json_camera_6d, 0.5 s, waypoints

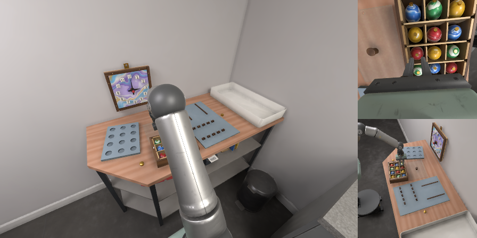R -91 101 865, 16 74 65, 37 57 -73, 19. Camera 704, 0 -78 -62
{"arm": {"position": [-0.091, 0.101, 0.865], "rotation": [0.917, -0.355, 0.183, 0.368, 0.570, -0.735], "gripper": 0.019}}

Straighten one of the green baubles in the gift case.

{"arm": {"position": [-0.134, 0.109, 0.851], "rotation": [0.929, -0.211, 0.305, 0.370, 0.559, -0.742], "gripper": 0.019}}
